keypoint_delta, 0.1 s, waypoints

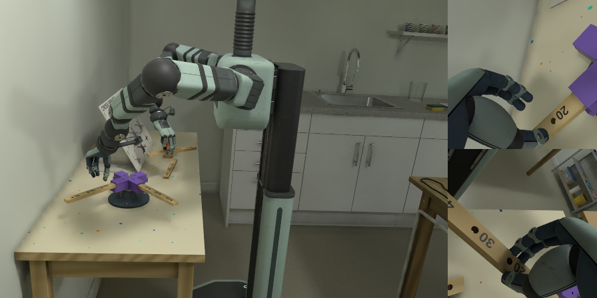R -179 497 1449, 0 100 1, 60 1 -80, 16, tips 11 24 104, 20 52 105, 5 53 105, -9 36 47. L -355 502 1178, 0 100 -1, 80 0 -60, 34, tips 12 -16 104, 20 -63 106, 5 -63 105, -8 -34 56. Base. Camera 620, 2 31 95, 100 -7 0

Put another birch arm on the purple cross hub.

R502510448507500485494499514t503525490i497487495m499489495r500499501 L500500500t500500500i500500500m500500500r500500499 B500500500
